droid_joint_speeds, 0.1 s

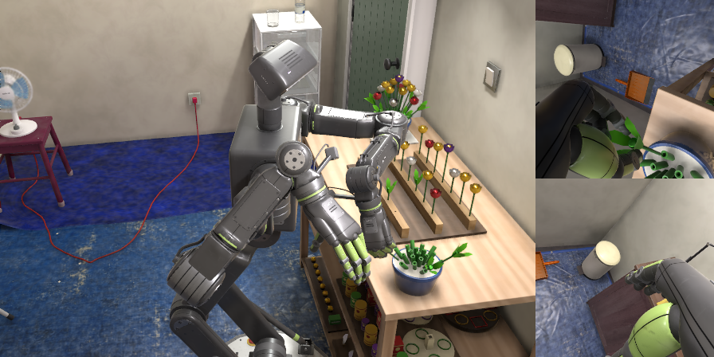R joints 91 112 -32 129 -82 113 -132, 200 -460 433, -1 0 -100, 82 -57 0, 96, tips 15 -12 123, 21 106 124, 4 106 125, -13 107 122, -28 104 102. L joints 90 -7 -90 106 66 -87 2, 333 -125 196, 50 40 -77, 9 86 50, 10, tips 16 -28 124, 15 -62 126, 6 -44 68, -10 -41 60, -21 -40 54. Torso joints 450. Base. Camera 157 -1307 1149, -9 84 -53, 99 10 -2

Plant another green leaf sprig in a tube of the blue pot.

[0.00, 0.00, 0.00, 0.00, 0.00, 0.00, 0.00, 0.00, 0.000, 0.000, 0.000, 0.000, 0.000, 0.000, 0.000, 0.000, 0.000, 0.000, 0.000, 0.000, 0.000, 0.000, 0.000, -0.05, 0.04, -0.06, -0.01, -0.06, 0.05, -0.03, 1.00, 0.000, 0.000, 0.000, 0.000, 0.000, 0.000, 0.000, 0.000, 0.000, 0.000, 0.000, 0.000, 0.000, 0.000, 0.000, 0.000, 0.000, 0.000, 0.00]
